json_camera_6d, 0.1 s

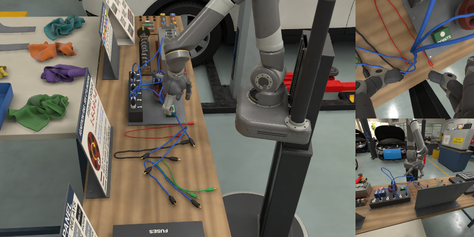R -14 -58 1774, -3 65 76, 42 -68 60, 49, tips 0 -37 159, 30 108 170, 0 35 162, -30 67 178. Base. Camera 1171, 3 -80 -60
{"arm": {"position": [-0.014, -0.058, 1.774], "rotation": [-0.909, -0.337, 0.247, 0.416, -0.683, 0.600], "gripper": 0.049, "thumb": [0.000, -0.037, 0.159], "index": [0.030, 0.108, 0.170], "middle": [0.000, 0.035, 0.162], "ring": [-0.030, 0.067, 0.178]}, "base": [0.000, 0.000, 0.000]}

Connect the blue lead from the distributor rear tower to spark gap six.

{"arm": {"position": [-0.014, -0.055, 1.778], "rotation": [-0.909, -0.337, 0.246, 0.416, -0.683, 0.600], "gripper": 0.046, "thumb": [0.000, -0.034, 0.158], "index": [0.030, 0.125, 0.157], "middle": [0.000, 0.032, 0.160], "ring": [-0.030, 0.089, 0.175]}, "base": [0.000, 0.000, -0.001]}
